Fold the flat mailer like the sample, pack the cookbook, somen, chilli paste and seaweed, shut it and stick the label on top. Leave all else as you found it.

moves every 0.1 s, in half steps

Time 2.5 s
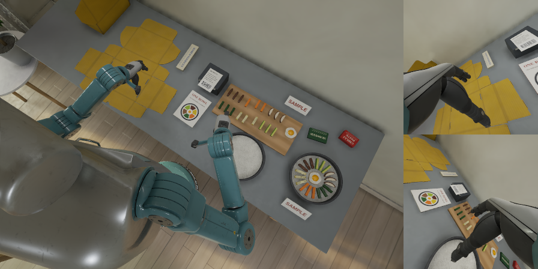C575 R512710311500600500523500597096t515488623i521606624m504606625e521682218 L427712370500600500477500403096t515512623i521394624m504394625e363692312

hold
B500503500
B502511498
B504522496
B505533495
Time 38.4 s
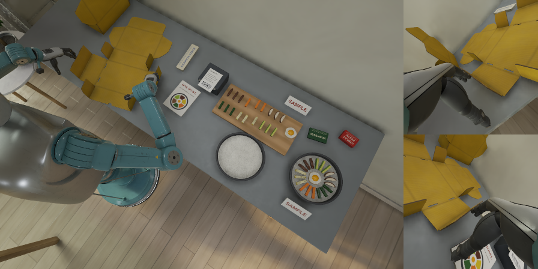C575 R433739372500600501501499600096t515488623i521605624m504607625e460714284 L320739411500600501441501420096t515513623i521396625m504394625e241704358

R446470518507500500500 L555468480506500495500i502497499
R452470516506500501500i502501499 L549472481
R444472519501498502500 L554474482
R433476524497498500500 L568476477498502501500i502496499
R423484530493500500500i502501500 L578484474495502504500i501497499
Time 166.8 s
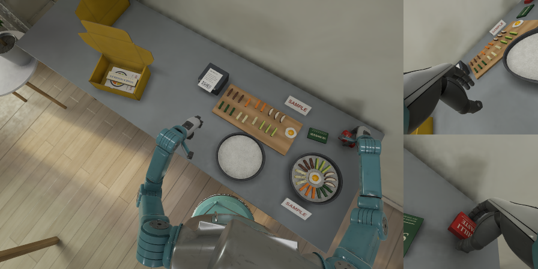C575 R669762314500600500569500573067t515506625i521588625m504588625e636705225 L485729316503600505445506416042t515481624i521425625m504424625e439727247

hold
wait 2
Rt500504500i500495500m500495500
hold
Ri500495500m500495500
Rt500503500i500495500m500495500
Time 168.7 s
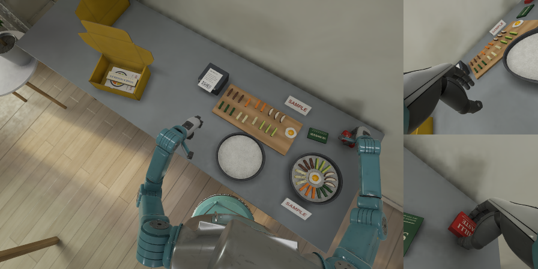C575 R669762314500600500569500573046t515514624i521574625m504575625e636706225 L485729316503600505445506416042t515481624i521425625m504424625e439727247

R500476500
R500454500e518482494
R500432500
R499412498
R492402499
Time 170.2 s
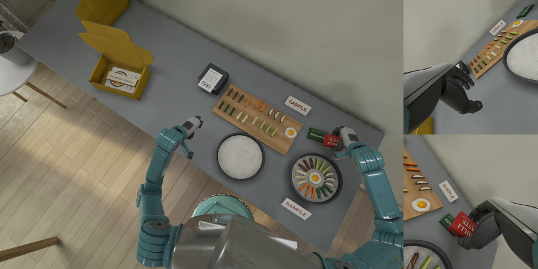C575 R630730302500600503522497597046t515514624i521574625m504575625e647698209 L485729316503600505445506416042t515481624i521425625m504424625e439726247

R407498475501462502500
R408496473502462499500
R408496473502462499500
R409498475501464502500
R423498480501470502500
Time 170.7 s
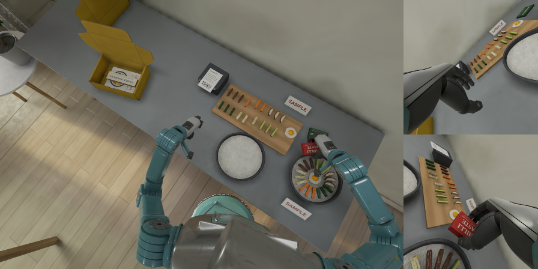C575 R606730295499600505489495599046t515514624i521574625m504575625e646700208 L485729316503600505445506416042t515481624i521425625m504424625e439726247

R442498483501478502500
R468496491500488500500
hold
hold
hold
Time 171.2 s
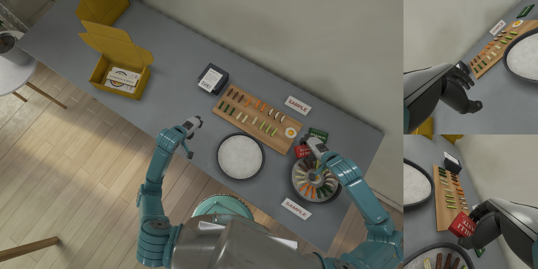C575 R601729294499600505481495598046t515514624i521574625m504575625e645701209 L485729316503600505445506416042t515481624i521425625m504424625e439727247

B500500497
B500499490
B500497479
B500495467
B500493457
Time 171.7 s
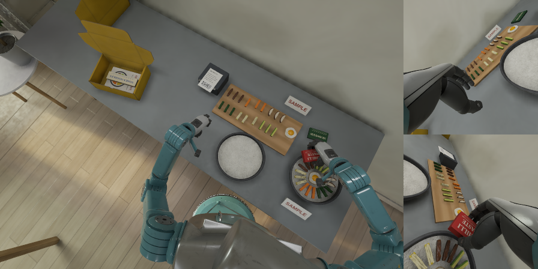C575 R610729287500600505489495599046t515514624i521574625m504575625e647701201 L496729318503600504439506421042t515481624i521425625m504424625e444727252

B500492448
B499491440
B499490433
B499489428
B499489425
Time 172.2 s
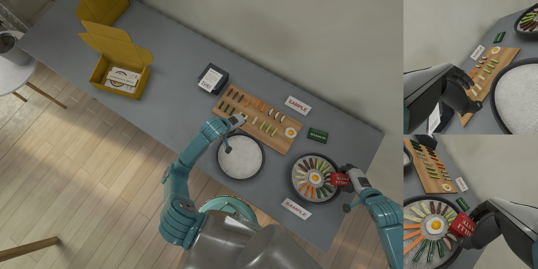C575 R636729260501600505514495599046t515514624i521574625m504575625e651701170 L534729318504600503422505438042t515481624i521425625m504424625e465726266

B499489423
R499500498 B499489423
B499489424
B499489428
B500490433
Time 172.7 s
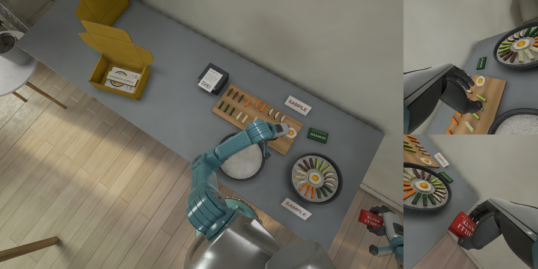C575 R657729222502600505541495591046t515514624i521574625m504575625e645701131 L575729307505600502407505463042t515481624i521425625m504424625e495726277

B500491439
B500492446
B500493455
B500495466
B499496477
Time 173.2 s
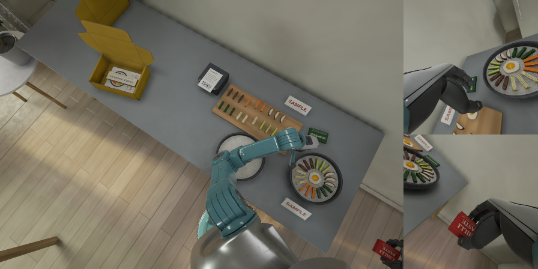C575 R664729197503600504557495582046t515514624i521574625m504575625e636701107 L598729295505600501402505480042t515481624i521425625m504424625e516726279

B500498488
hold
hold
hold
hold
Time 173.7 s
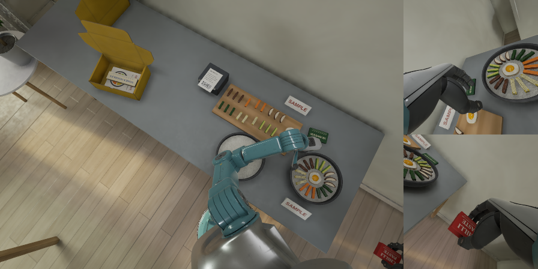C575 R664729195503600504558495582046t515514624i521574625m504575625e634701105 L600729294505600501402506481042t515481624i521425625m504424625e518726279

hold
hold
hold
L512508509500490500500t501506500i500494500m500495500
L527516520498478501500t501512500i500489500m500489500
L539524526498468501500t500515500i500486500m500486500
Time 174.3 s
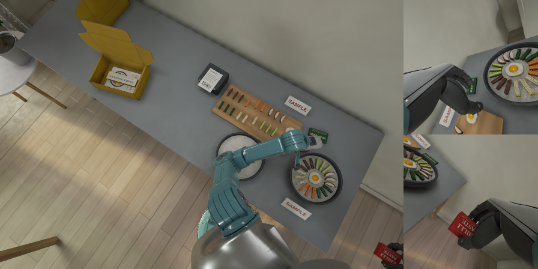C575 R664729195503600504558495582046t515514624i521574625m504575625e634701104 L602731296505600501404505474053t515487624i521419625m504419625e520727278

L543526531498462501500
L544528532498462501500
L545528534501462502500
L547528533501460502500
L545528531500460500500
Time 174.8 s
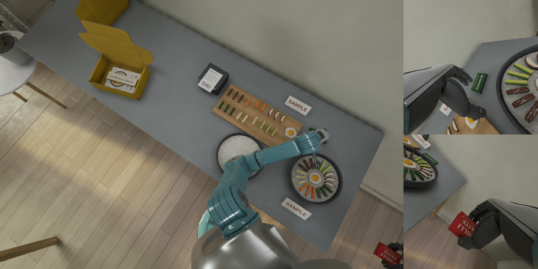C575 R664729195503600504558495582046t515514624i521574625m504575625e634701104 L614738305503600501418503442073t515497624i521409625m504409625e532727274

L545528531498462501500
L545528531498462501500e543480508
L547528533500462500500e538472524
L543528535501460502500e543470521
L544528532498462501500e549466516
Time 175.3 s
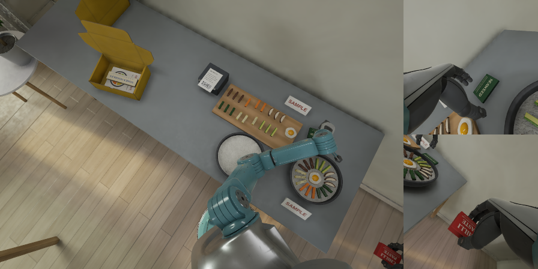C575 R664729195503600504558495582046t515514624i521574625m504575625e634701104 L625746313501600501443501418073t515497624i521409625m504409625e544721276

L544526529498464501500e550460517
L535522527500470500500e544462515
L525516521500476500500e534472505
L513508510
Rt501507499m501497499 L504502502500496500500
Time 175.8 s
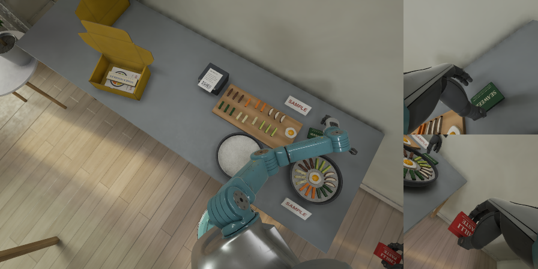C575 R664729195503600504558495582046t515514624i521574625m504575625e634701104 L633751319500600500465500406073t515497624i521409625m504409625e554713278

L500500500
hold
hold
L500520497
L501538494
L502548496
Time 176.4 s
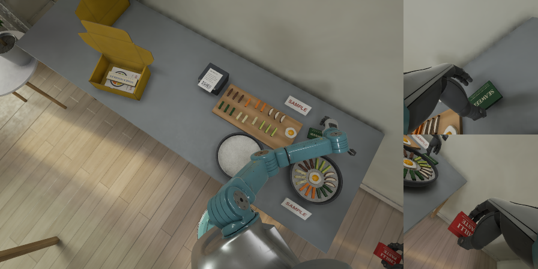C575 R664729195503600504558495582046t516514624i521574625m504575625e634701104 L634755319500600500465500406073t515497624i521409625m504409625e554714277

L502546499502502499500
L499536498
L499524498
L500512500
hold
